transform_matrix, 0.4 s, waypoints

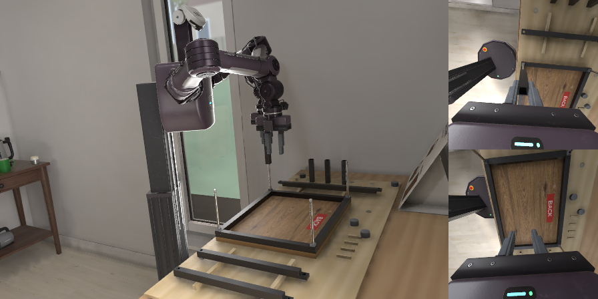R 386 -264 273, 0 1 -100, 92 -40 -1, 34. L 355 -13 259, 0 1 -100, 91 -41 0, 20. Base. Camera 386 -1552 564, -13 97 -21, 99 12 -9
right matrix: 0.403 0.915 -0.002 0.386 0.915 -0.403 0.007 -0.264 0.006 -0.005 -1.000 0.273; gripper: 0.034
left matrix: 0.408 0.913 0.001 0.355 0.913 -0.408 0.006 -0.013 0.006 -0.002 -1.000 0.259; gripper: 0.020
base: 0.000 0.000 0.000

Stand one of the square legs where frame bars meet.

right matrix: 0.403 0.915 -0.003 0.386 0.915 -0.403 0.006 -0.264 0.005 -0.005 -1.000 0.273
left matrix: 0.408 0.913 0.002 0.354 0.913 -0.408 0.004 -0.014 0.004 0.000 -1.000 0.187; gripper: 0.000
